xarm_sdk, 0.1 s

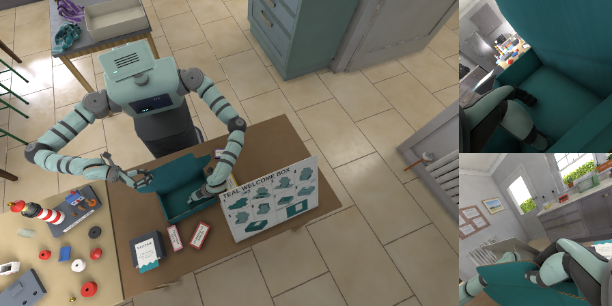R 535 -47 1045, -19 93 -31, 98 17 -8, 0, tips 13 31 104, 16 41 105, 4 42 104. L 597 92 794, -14 -3 -99, -17 99 -1, 74, tips 13 5 104, 18 -83 106, 4 -80 103. Base. Camera 957 178 1878, -44 10 -89, 29 95 -4
right.set_servo_cartesian([534.7, -46.9, 1044.7, -165.6, -71.6, 86.3])
right.set_gripper_position(0)
right.move_thumb(13.1, 30.7, 104.3)
right.move_index(16.2, 40.8, 104.9)
right.move_middle(4.3, 41.5, 104.5)
left.set_servo_cartesian([596.6, 91.7, 793.6, -179.6, -8.1, -170.2])
left.set_gripper_position(780)
left.move_thumb(12.8, 5.0, 104.4)
left.move_index(17.9, -82.7, 105.8)
left.move_middle(4.2, -80.4, 102.6)
base.move(0.0, 0.0, 0.0)

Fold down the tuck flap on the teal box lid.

right.set_servo_cartesian([546.7, -44.7, 1038.7, -133.8, -64.3, 56.6])
right.move_thumb(15.1, 52.0, 95.5)
right.move_index(15.9, 29.2, 99.8)
right.move_middle(4.4, 34.9, 102.2)
left.set_servo_cartesian([595.9, 93.6, 780.0, -180.9, -8.9, -170.1])
left.set_gripper_position(766)
left.move_thumb(12.7, 3.2, 104.8)
left.move_middle(3.5, -81.6, 105.0)
base.move(0.1, 0.0, 0.0)
